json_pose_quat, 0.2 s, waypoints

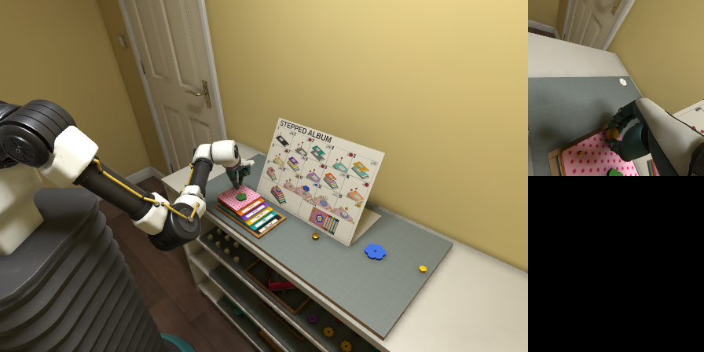R 476 -411 884, 0 1 -100, 100 -6 0, 11, tips 11 34 124, 25 60 126, 5 60 125, -10 40 59, -21 40 53. Base. Camera -468 -675 1558, 82 14 -56, 11 -99 -8
{"arm": {"position": [0.476, -0.411, 0.884], "rotation": [0.003, -0.727, -0.686, -0.002], "gripper": 0.011, "thumb": [0.011, 0.034, 0.124], "index": [0.025, 0.060, 0.126], "middle": [0.005, 0.060, 0.125], "ring": [-0.010, 0.040, 0.059], "little": [-0.021, 0.040, 0.053]}, "base": [0.000, 0.000, 0.000]}

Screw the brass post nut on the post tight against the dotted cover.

{"arm": {"position": [0.476, -0.411, 0.883], "rotation": [0.000, -0.742, -0.670, 0.001], "gripper": 0.000, "thumb": [0.021, 0.061, 0.113], "index": [0.022, 0.045, 0.120], "middle": [0.005, 0.049, 0.120], "ring": [-0.010, 0.041, 0.058], "little": [-0.021, 0.041, 0.052]}}
